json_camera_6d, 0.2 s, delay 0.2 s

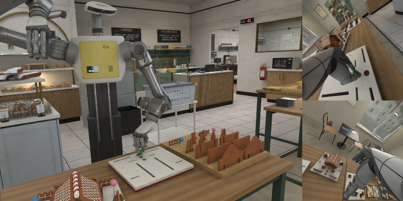R -389 -165 806, 4 98 19, 23 18 -96, 104, tips 9 -10 133, 25 112 135, 7 113 135, -11 113 131. L -50 243 1079, 0 99 14, 64 -11 76, 4, tips 16 -35 134, 17 -64 135, 7 -48 70, -11 -45 62. Base. Camera 1298, -4 -98 -19
{"right": {"position": [-0.389, -0.165, 0.806], "rotation": [0.972, -0.078, 0.221, 0.232, 0.176, -0.957], "gripper": 0.104, "thumb": [0.009, -0.010, 0.133], "index": [0.025, 0.112, 0.135], "middle": [0.007, 0.113, 0.135], "ring": [-0.011, 0.113, 0.131]}, "left": {"position": [-0.050, 0.243, 1.079], "rotation": [-0.765, -0.089, 0.638, 0.644, -0.110, 0.757], "gripper": 0.004, "thumb": [0.016, -0.035, 0.134], "index": [0.017, -0.064, 0.135], "middle": [0.007, -0.048, 0.070], "ring": [-0.011, -0.045, 0.062]}, "base": [0.000, 0.000, 0.000]}

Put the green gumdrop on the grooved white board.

{"right": {"position": [-0.389, -0.165, 0.806], "rotation": [0.972, -0.077, 0.222, 0.232, 0.176, -0.957], "gripper": 0.104, "thumb": [0.009, -0.010, 0.133], "index": [0.025, 0.112, 0.135], "middle": [0.007, 0.113, 0.135], "ring": [-0.011, 0.113, 0.131]}, "left": {"position": [-0.050, 0.249, 1.081], "rotation": [-0.765, -0.087, 0.638, 0.644, -0.138, 0.753], "gripper": 0.000, "thumb": [0.017, -0.042, 0.132], "index": [0.018, -0.058, 0.134], "middle": [0.007, -0.048, 0.071], "ring": [-0.011, -0.045, 0.063]}, "base": [0.000, 0.000, 0.000]}
